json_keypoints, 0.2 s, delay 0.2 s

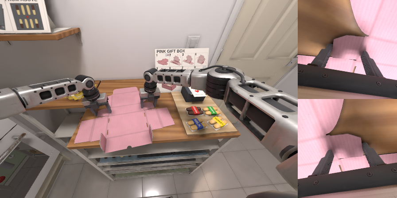R 553 -87 15, 0 8 -100, 3 -100 -8, 70. L 544 185 15, 0 -8 -100, 3 -100 8, 70. Base. Head -10 42. Camera 122 -15 464, 73 -13 -67, -17 -98 0
{"right": {"points": [553.5, -96.0, 135.1, 551.7, -41.8, 18.9, 554.4, -131.8, 12.0]}, "left": {"points": [543.3, 193.8, 135.0, 545.1, 139.9, 18.7, 542.4, 229.6, 12.0]}, "base": [0.0, 0.0, 0.000], "head": [-0.174, 0.734]}

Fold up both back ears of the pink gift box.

{"right": {"points": [553.7, -108.5, 158.9, 551.3, -34.5, 54.3, 554.5, -121.7, 31.4]}, "left": {"points": [543.4, 206.1, 159.3, 545.8, 132.5, 54.4, 542.7, 219.5, 31.8]}}
